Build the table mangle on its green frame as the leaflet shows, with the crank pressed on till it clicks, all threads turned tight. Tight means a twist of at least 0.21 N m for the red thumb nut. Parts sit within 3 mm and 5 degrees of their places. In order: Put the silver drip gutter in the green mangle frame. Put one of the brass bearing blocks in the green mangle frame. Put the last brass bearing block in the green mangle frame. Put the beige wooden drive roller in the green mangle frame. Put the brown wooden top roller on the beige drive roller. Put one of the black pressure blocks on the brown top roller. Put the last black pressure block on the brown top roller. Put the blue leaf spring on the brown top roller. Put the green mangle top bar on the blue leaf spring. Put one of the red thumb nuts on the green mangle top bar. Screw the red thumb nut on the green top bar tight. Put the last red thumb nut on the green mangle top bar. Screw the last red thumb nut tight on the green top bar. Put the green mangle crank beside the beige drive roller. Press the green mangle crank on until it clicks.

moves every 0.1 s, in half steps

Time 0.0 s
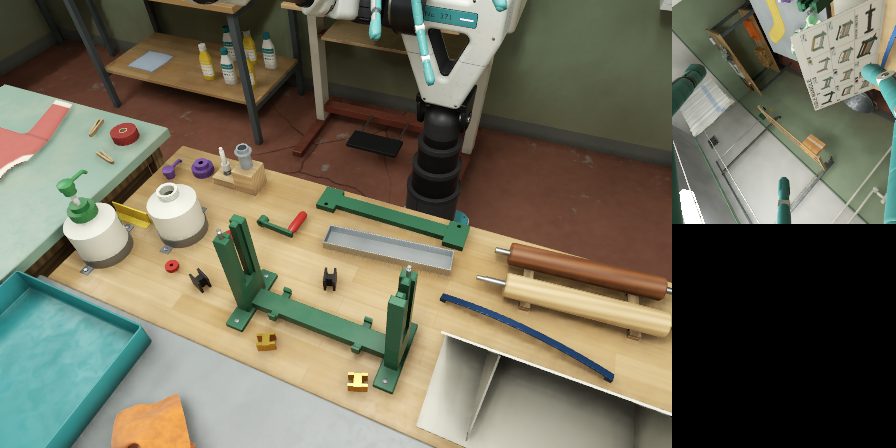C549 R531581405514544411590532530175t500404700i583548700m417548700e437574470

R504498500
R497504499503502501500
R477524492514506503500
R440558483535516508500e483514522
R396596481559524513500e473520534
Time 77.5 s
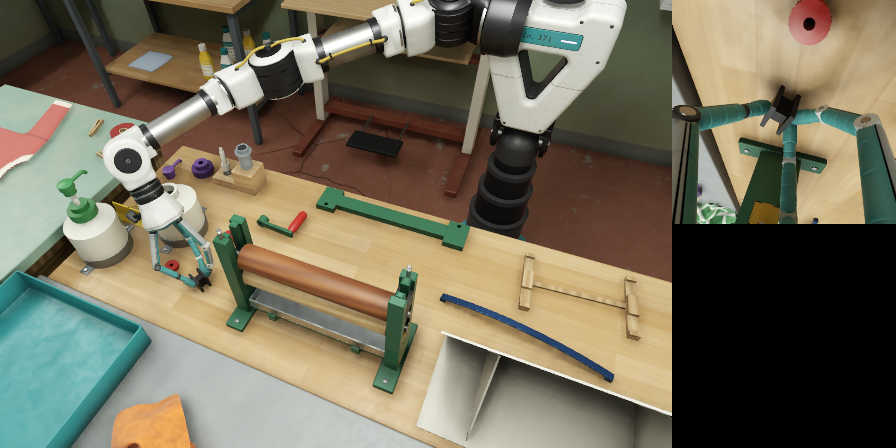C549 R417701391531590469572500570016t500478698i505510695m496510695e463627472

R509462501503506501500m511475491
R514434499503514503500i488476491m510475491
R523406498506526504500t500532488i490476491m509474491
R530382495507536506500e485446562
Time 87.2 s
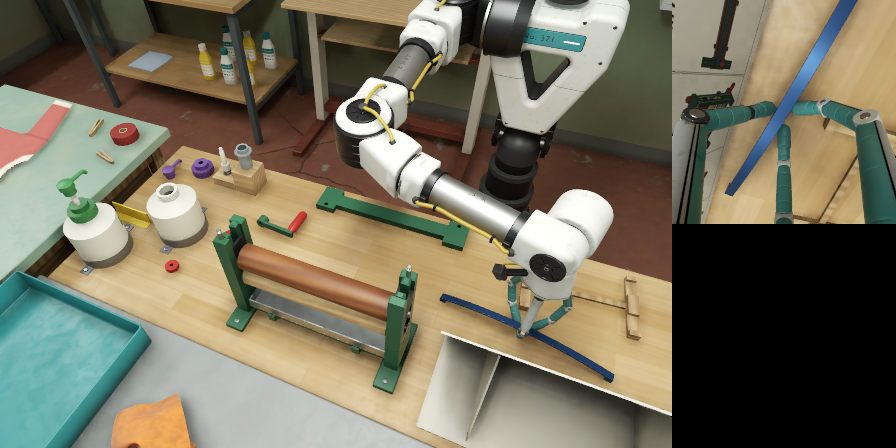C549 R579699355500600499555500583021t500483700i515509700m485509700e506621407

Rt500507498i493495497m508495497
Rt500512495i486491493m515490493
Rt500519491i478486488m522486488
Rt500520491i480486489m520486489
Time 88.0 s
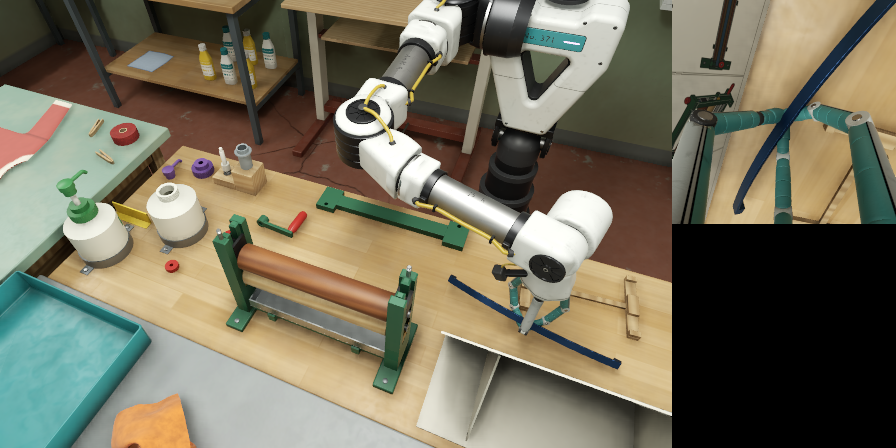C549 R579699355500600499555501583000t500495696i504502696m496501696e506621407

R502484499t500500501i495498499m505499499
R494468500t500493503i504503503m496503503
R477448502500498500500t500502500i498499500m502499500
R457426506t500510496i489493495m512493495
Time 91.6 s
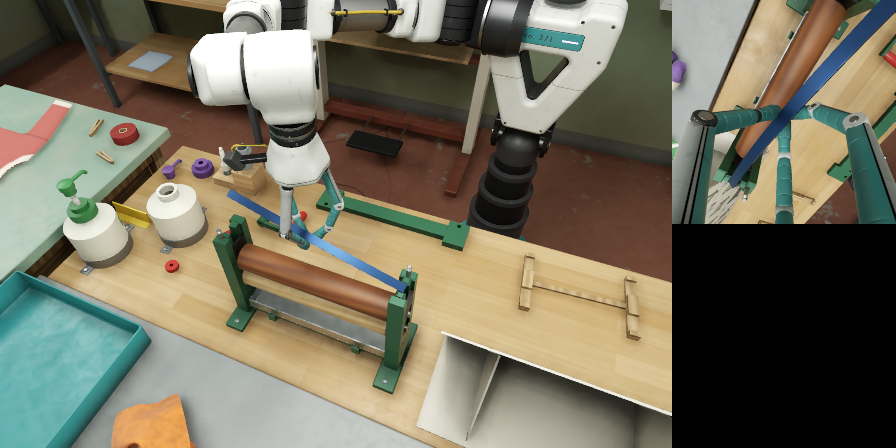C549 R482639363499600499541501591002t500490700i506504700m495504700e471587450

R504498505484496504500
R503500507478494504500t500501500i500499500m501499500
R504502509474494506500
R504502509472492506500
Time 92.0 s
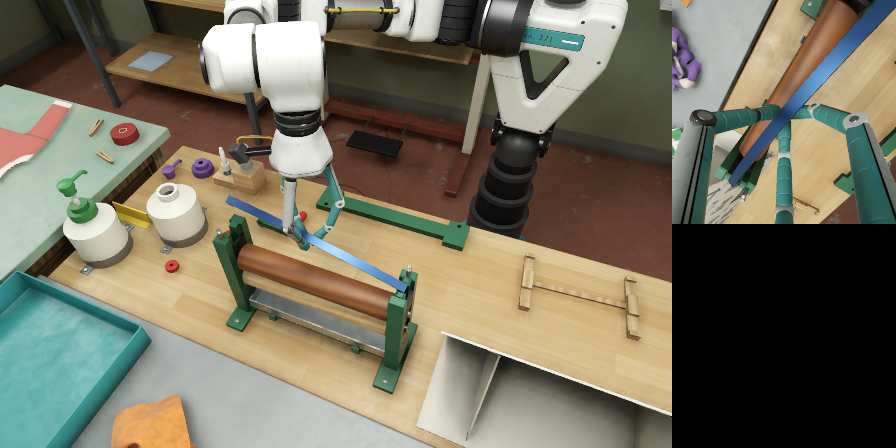C549 R481639363497599487538513591003t500490700i506504700m495504700e468589456

R505502507471492507500
R505504507471492507500
R505504507469492508500
R505504507469492508500
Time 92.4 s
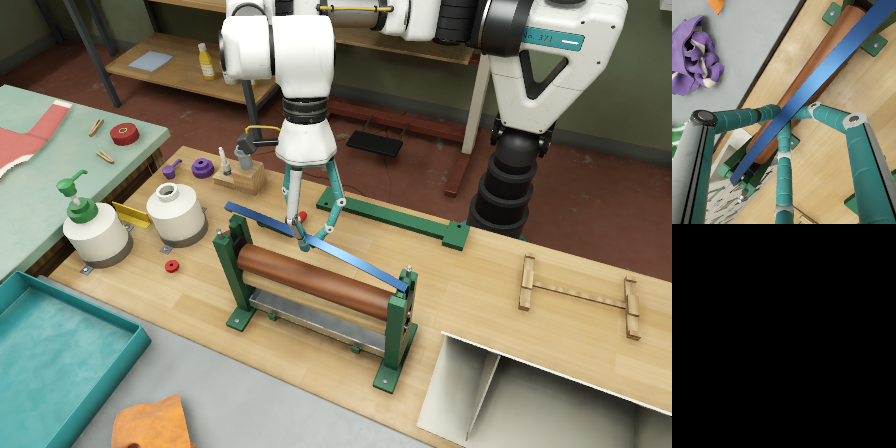C549 R481640363493595470533530589003t500490700i506504700m495504700e464592467

R503506507469492508500
R503506507471492507500
R502506506471492507500
R501506504471492507500
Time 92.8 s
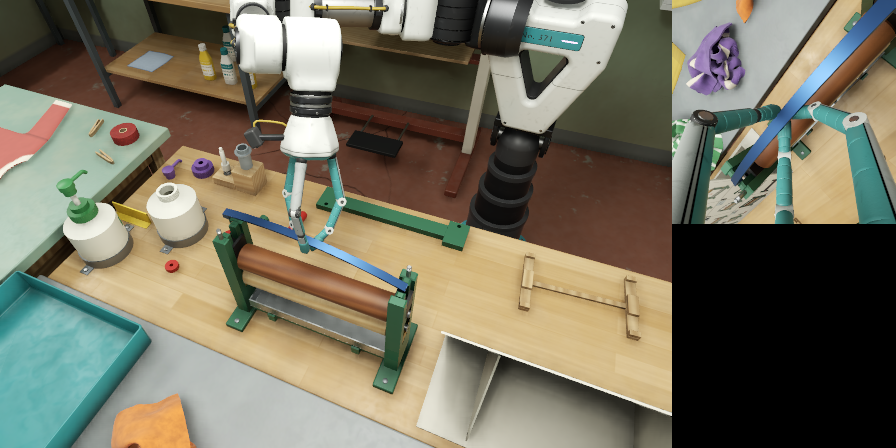C549 R481641363491588454527547584003t500490700i506504700m495504700e462596478

R503506503471492507500
R504504505472492506500
R504504505476494505500
R503500503483494505500
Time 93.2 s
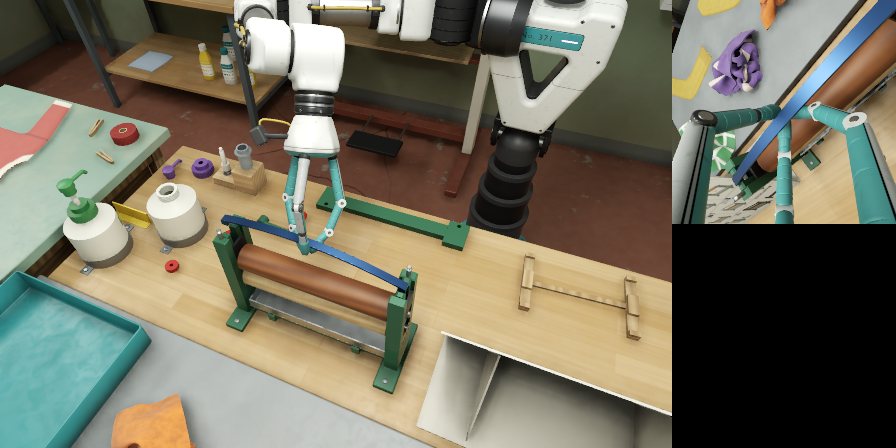C549 R481642362490580441522560577003t500490700i506504700m495504700e461600487

R503500501
hold
hold
hold
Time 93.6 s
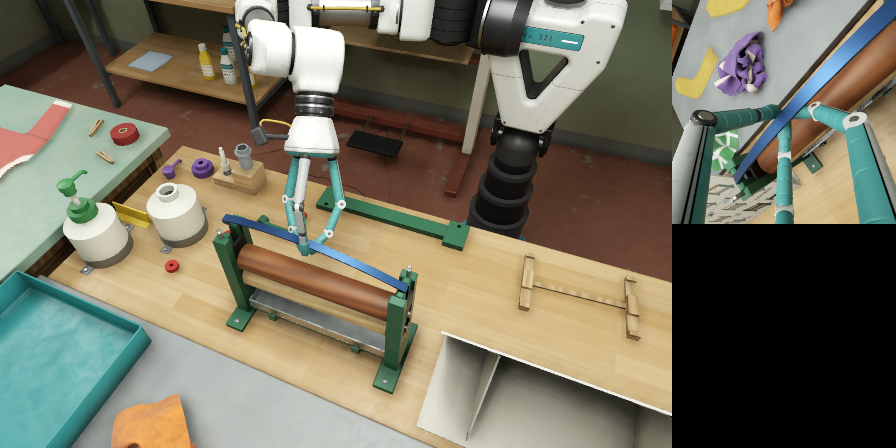C549 R481642362490578438521562576003t500490700i506504700m495504700e461601490

R503498503496500500500
R503500503494500500500
R501504504489500500500
R500506504487498501500
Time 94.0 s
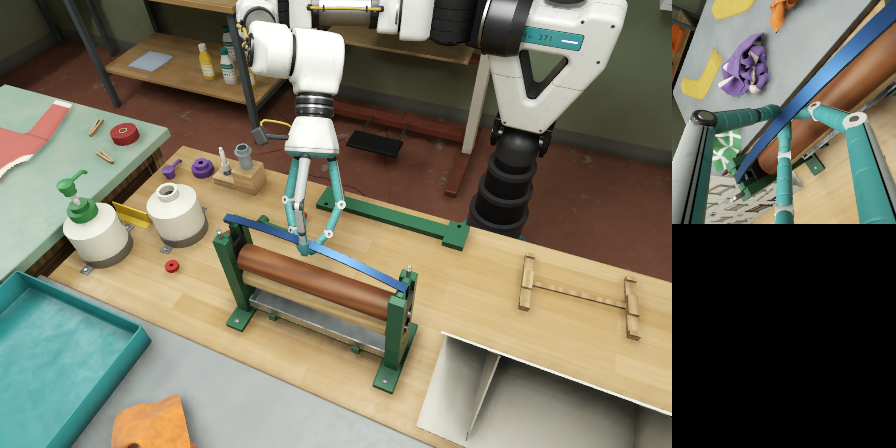C549 R481643362490576436521564574003t500490700i506504700m495504700e461602492

R500508504489498498500
R500510504492498497500
R500512504493500494500
R501516502495500493500
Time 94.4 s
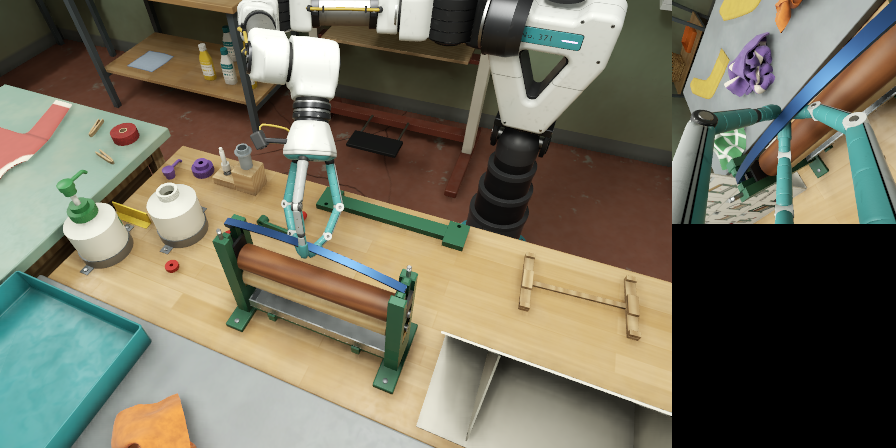C549 R480645362492572432522568570003t500490700i507503700m495504700e461604496

R501522504i499500499
R501524502499500496500t500502499i498500499
R503522501
R503522501499500498500t500499500i502501500m498501499
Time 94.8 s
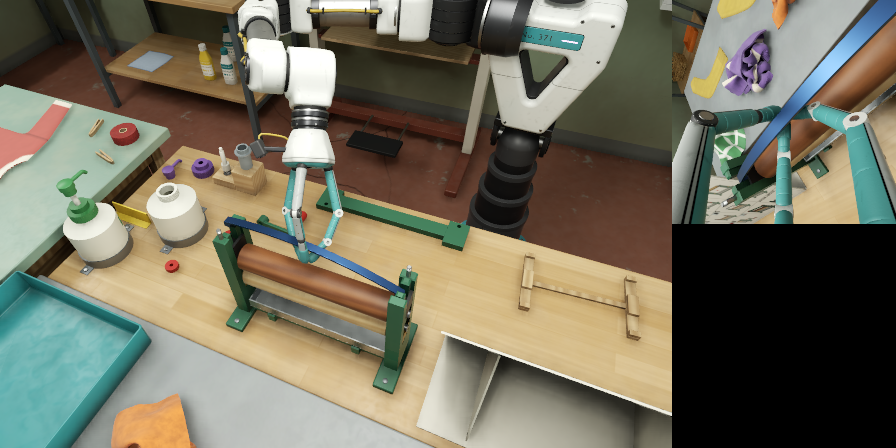C549 R480649362494572431523568569001t500492699i506503699m495503700e461605498

R503516501t500499500
R504510500m498501500
R504504500
hold
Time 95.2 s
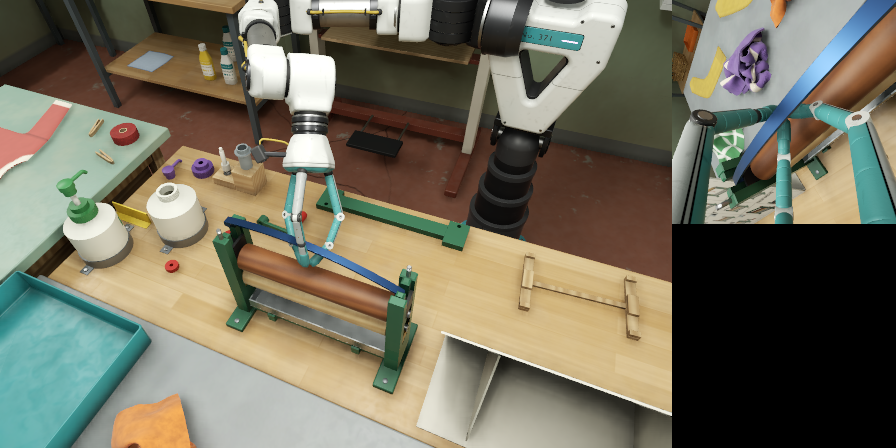C549 R480651362494572431524569569005t500491699i508504699m492504700e461606498

hold
Rt500498500i502501500m498501500
Rt500493500i506504500m493504500
Rt500488500i511507500m489506500
R503496501t500484500i514508500m486508500
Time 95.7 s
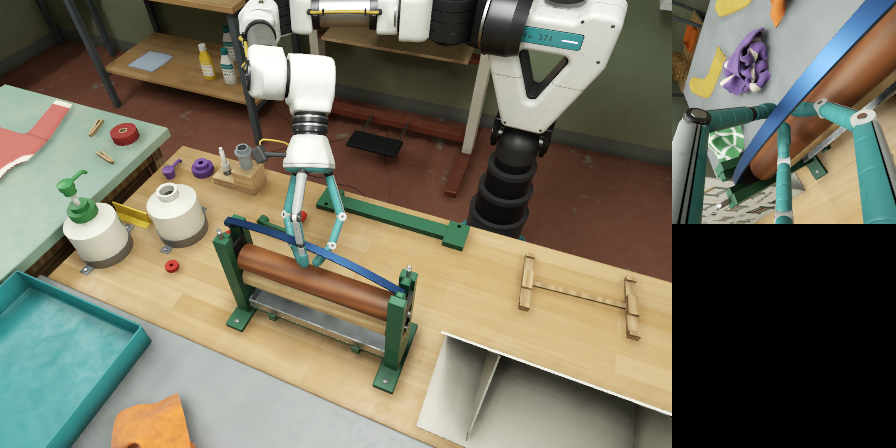C549 R480651362494572431524569569020t500483699i514508699m486508700e461606498

Rt500487500i512507500m488507500
hold
hold
hold
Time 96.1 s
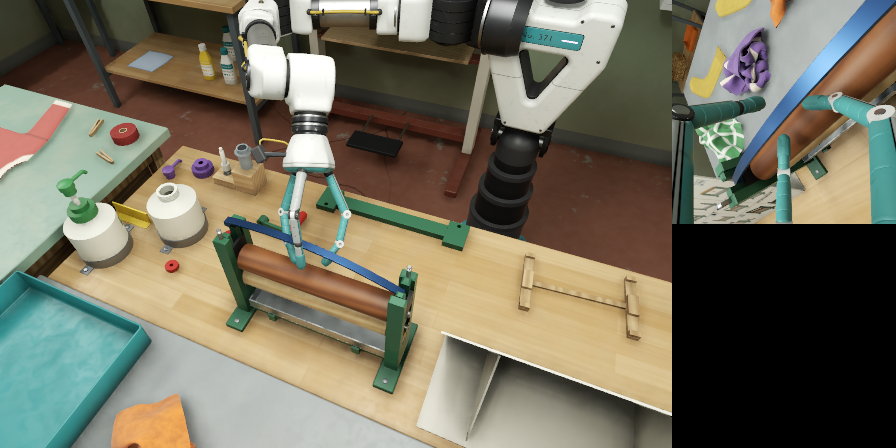C549 R480651362494572431524569569047t500470699i526515699m474515700e461606498

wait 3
R504496500503500501500
R504494500506502500500
R504490499513504499500
R506488498521506498500
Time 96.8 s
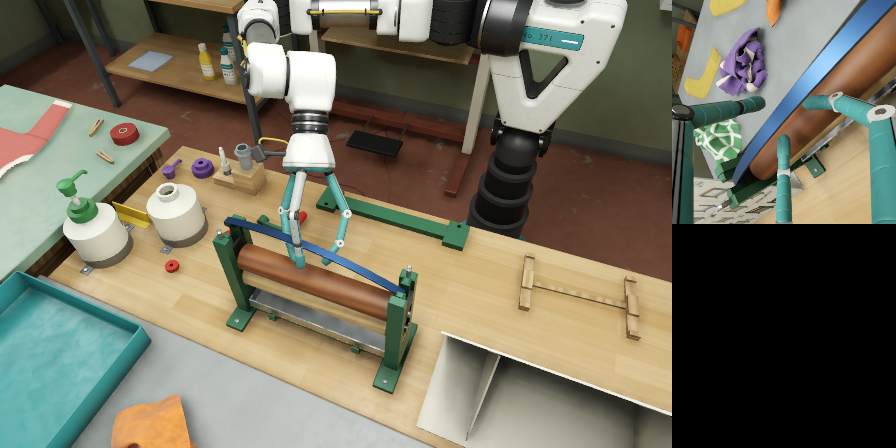C549 R480651362493575434525565572047t500470699i526515699m474515700e461606496

R506484498527508498500
R507484497530508499500
R506482498532508498500
R506482498532508498500
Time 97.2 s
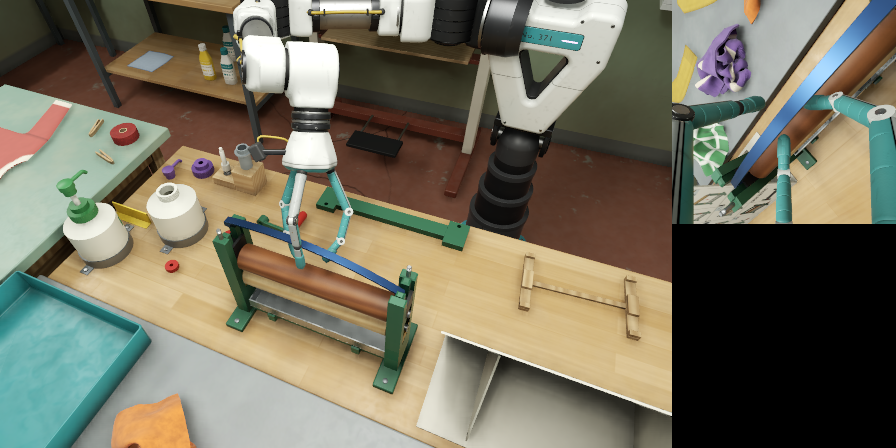C549 R480649363492584446528554579047t500470699i526515699m474515700e461602486

R506482498532510498500
R506482498532510498500
R506484498533510498500
R505484496533508498500
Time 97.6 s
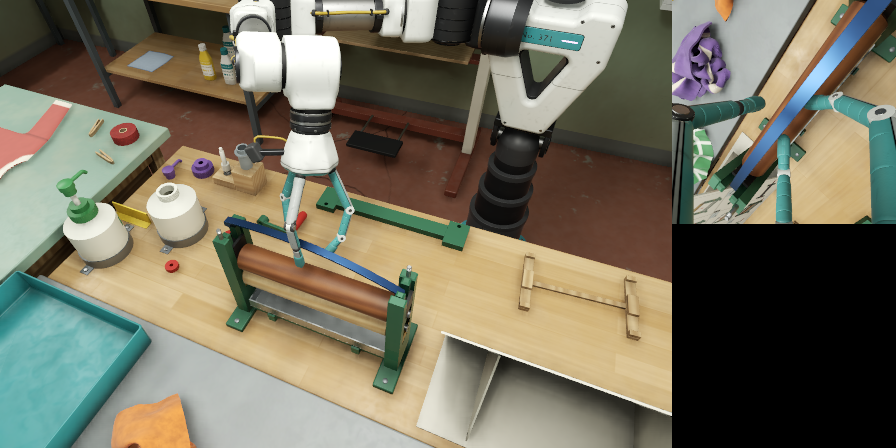C549 R481647364491593465534536587047t500470699i526515699m474515700e462598474

R505484496533508498500
R505484496532508498500
R506484498532508498500
R506484498532510498500
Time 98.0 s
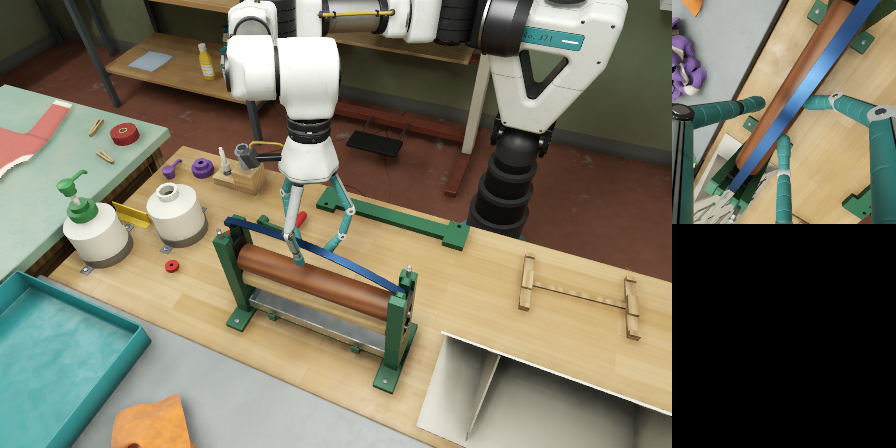C549 R481646364491598480538521590047t500470699i526515699m474515700e465594462

R506484498532510498500
R505486496530508499500
R506488498526506501500
R504490499520504501500
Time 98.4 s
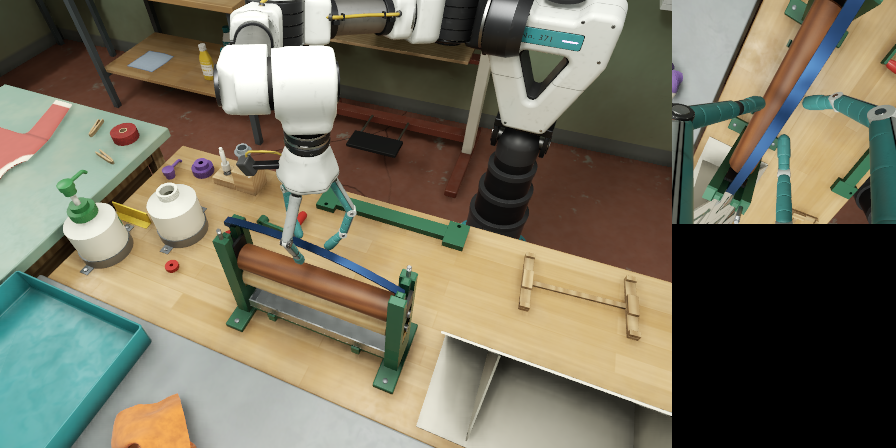C549 R481644364492600500543504590047t500470699i526515699m474515700e470591451

R503494501513504499500
R503496501
hold
hold
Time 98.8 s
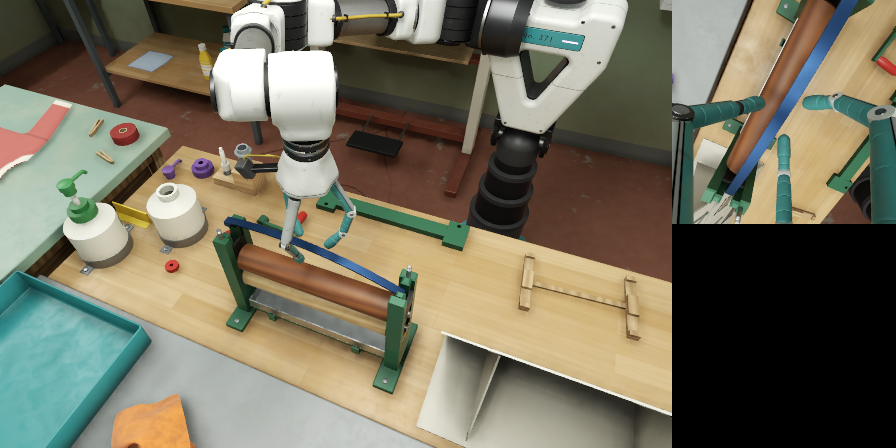C549 R481644365493600504544500590047t500470699i526515699m474515700e471590448

R506500500501500502500m501499500
R508502499503500501500t500506500i495497500m506496500
Rt500511500i490494500m511494500
Rt500511500i490494500m511494500
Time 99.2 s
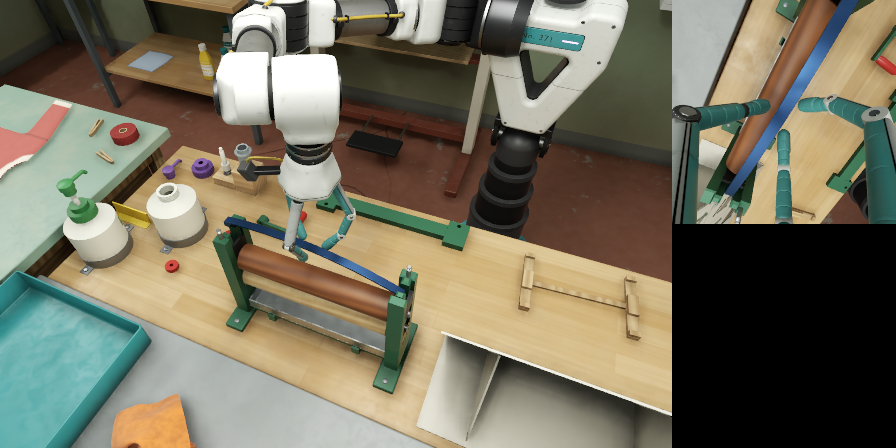C549 R482644364492600505544499590034t500476699i521512699m480511700e472590447

Rt500511500i490494500m511494500
Rt500510500i491495500m505497500
Rt500499500i496498500m501499499
Ri495496500
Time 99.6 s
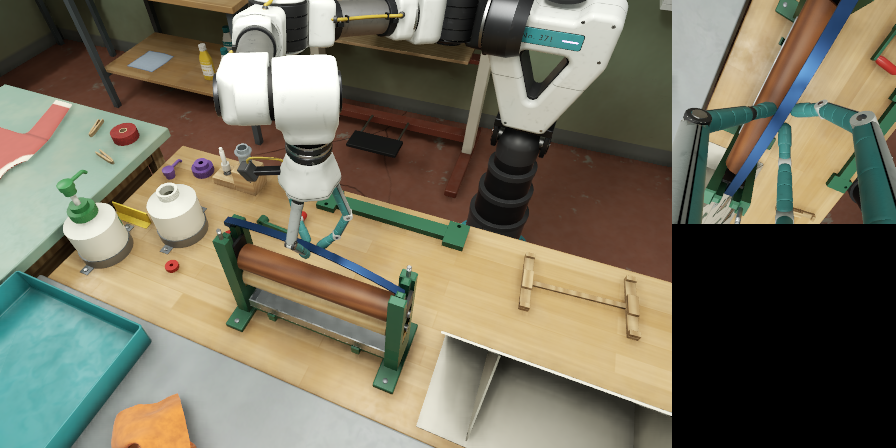C549 R482644364492600505544499590017t500483700i511508700m488508700e472590447

Rt500509497i491494496m510493496
Rt500519495i483489492m520488493
Rt500525491i477485487m526485488
Ri482484490m519484490
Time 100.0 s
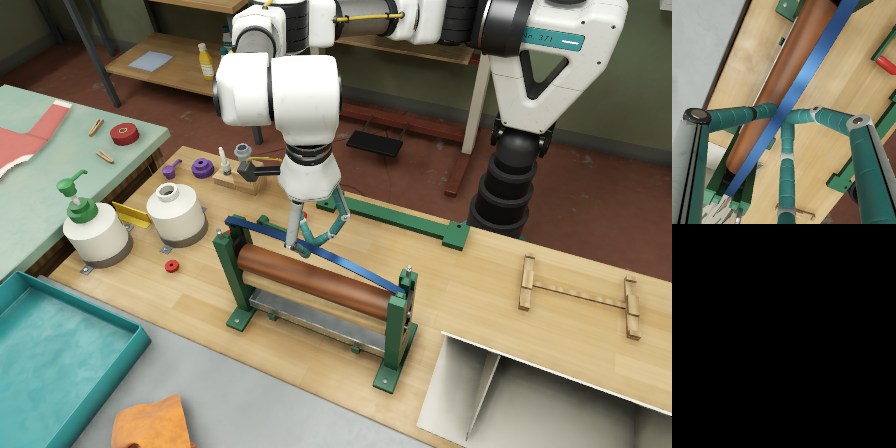C549 R482644364492600505544499590006t500485699i503506697m498506697e472590447

Rt500523491i486484492m513484492
Rt500522492i487484493m513483492
Ri488483493
hold
Rt500523491i489483492m513482491
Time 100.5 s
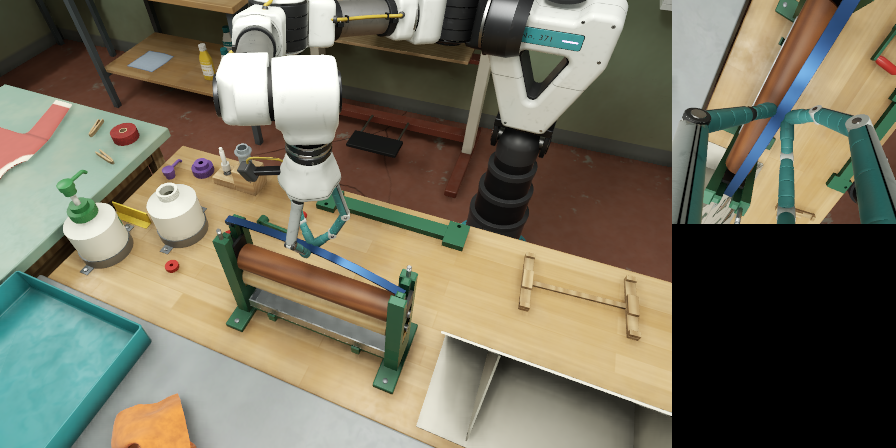C549 R482644365492600505544499590005t500485699i502506697m497506697e472590447

hold
R503496501i490482493
R503494501i491483493m512482491
R504490500497498503500
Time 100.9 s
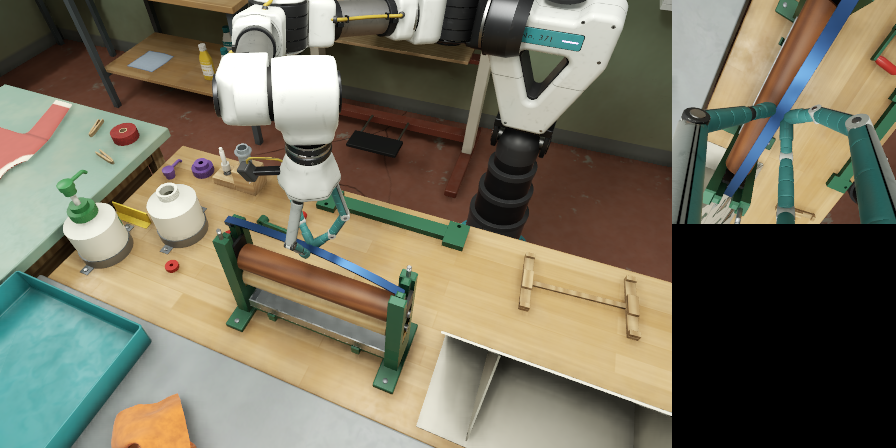C549 R482644365492600505544499590005t500484699i502505696m497505697e472590447

R506488500491496506500i492483494m511482492
R508490499488494507500
R510492498485492506500e490494523
R508494499489494504500t500525491i493483495m509482493
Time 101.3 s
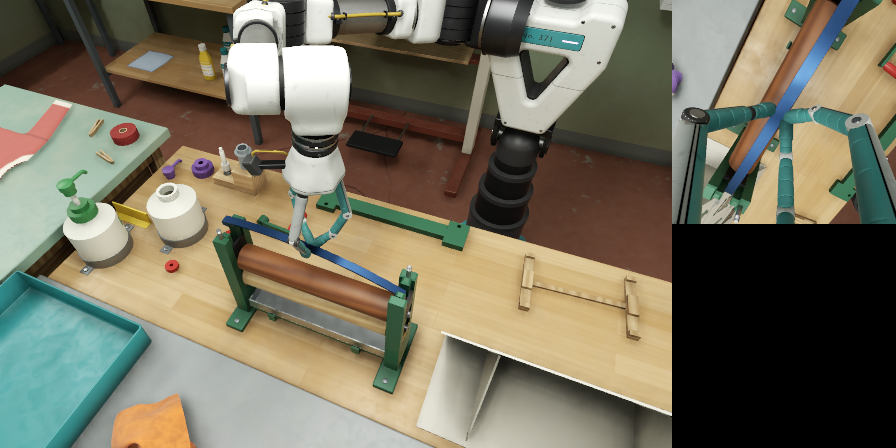C549 R482643364489599498541506591004t500484699i502504696m497504697e471589450

hold
hold
Rt500525490i495483495m508481493
hold
hold
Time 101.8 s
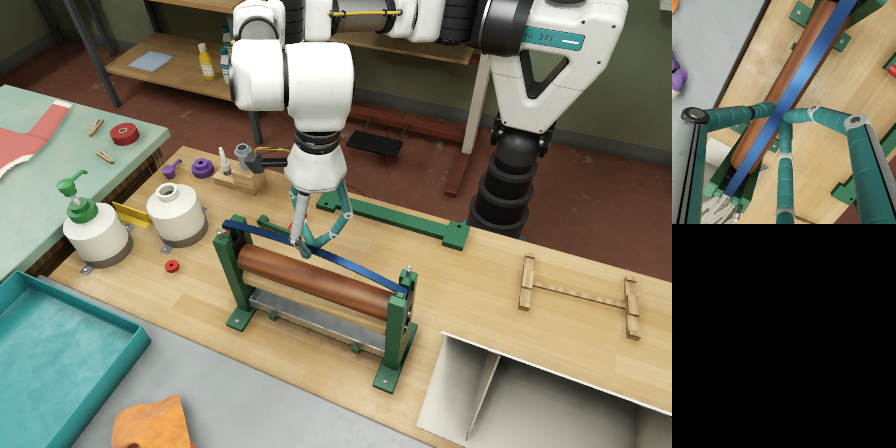C549 R483643363488599496540508591004t500483699i502504697m497504697e470588451

R503498503498500501500
R503500503496500501500t500526490i496483496m507481493
R504502505494500500500
R504504505493500498500i496484496m506481494
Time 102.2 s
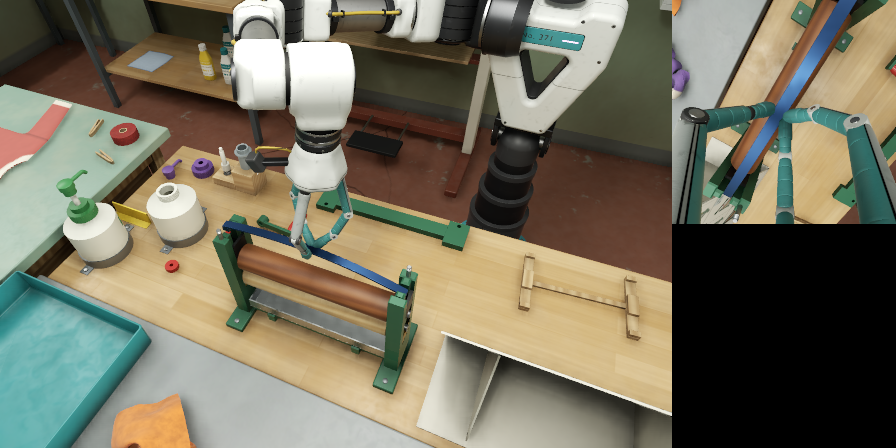C549 R483644364488599494540510591004t500483700i502503697m497504697e470589452

R500506506493500494500t500524491i484489491m518488490
R498508505495500493500
R497510503494500491500
R499512503494500491500
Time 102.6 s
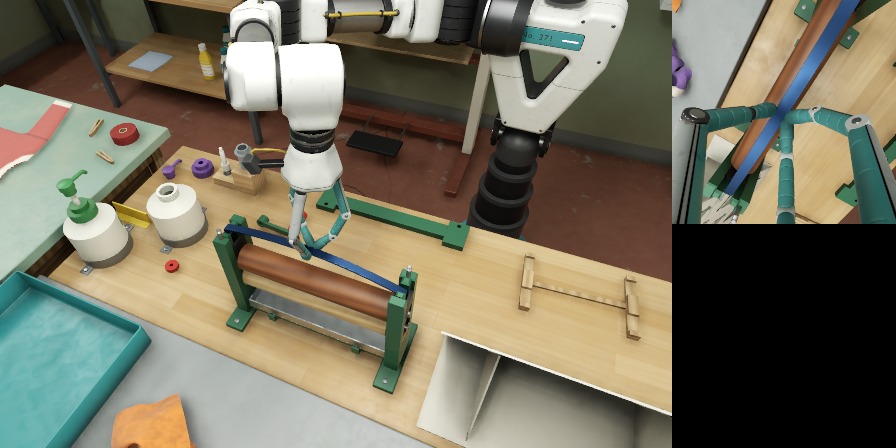C549 R482645364491599491540512591005t500484699i502505697m497505697e468591455

R501514502t500522492i485486491
R501516504
R503514501499500498500
R503510501
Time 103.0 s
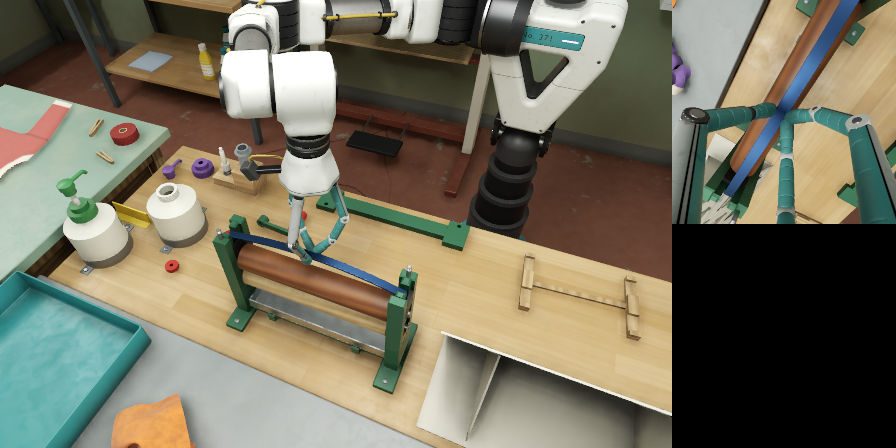C549 R482649364494599490540512591005t500484699i502505696m498505697e467593457

R503506501
hold
hold
hold
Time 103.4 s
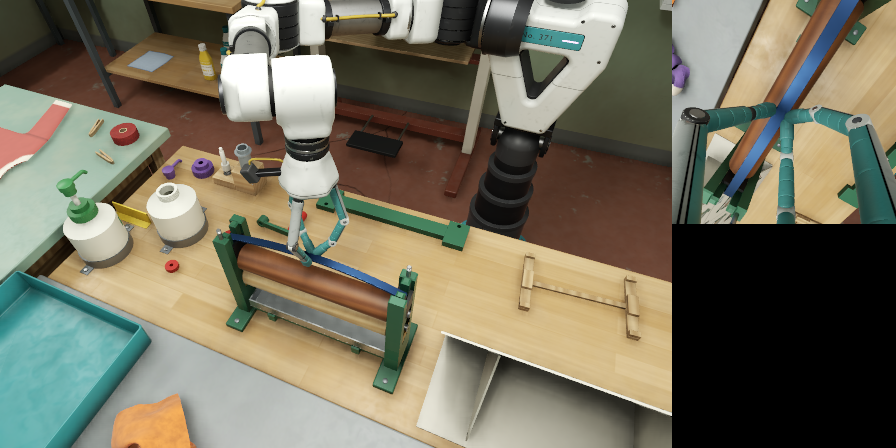C549 R482650364495599489541512591005t500484699i502505696m498505697e467594457

hold
hold
hold
R503496503
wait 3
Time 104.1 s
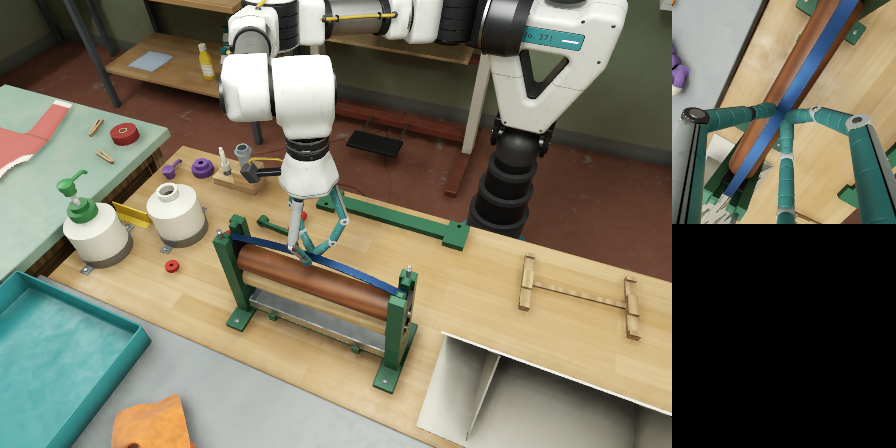C549 R482650364495599489541512591005t500484699i502505696m497505697e467594457

Rt500517495i488488494m513489493
R503494501t500506498i496496498m504496498
R503488501t500499500i501500500m499500500
R503478501t500499500i501501500m499501500
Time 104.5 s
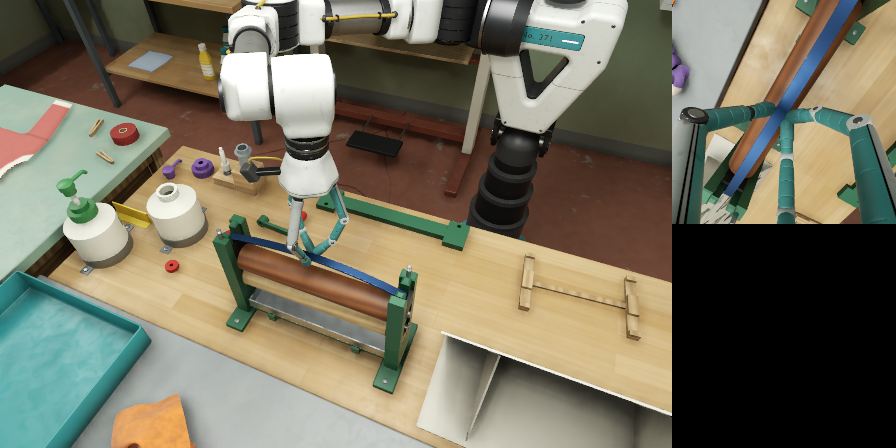C549 R482649364495599490541512591008t500482699i503506697m497506697e467594457

R503462501t500499500i502501500m498501500
R503450501t500499500i502501500m498501500
R503450501t500495500i508504501m491504501
R504458500t500495500i511504502m489504501
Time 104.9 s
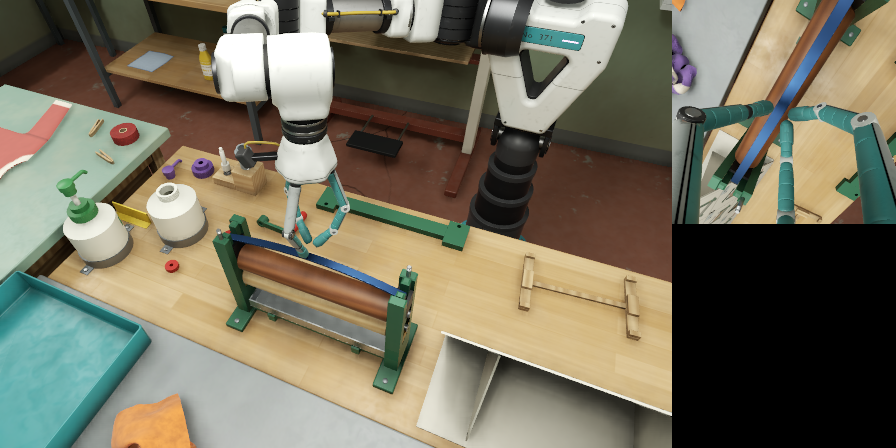C549 R482642364495599489541512591019t500479699i509509698m490509698e467591457

R504472500t500498500i510503502m490503501
Ri506501501m494501501
Ri503500501
hold
Ri501500500
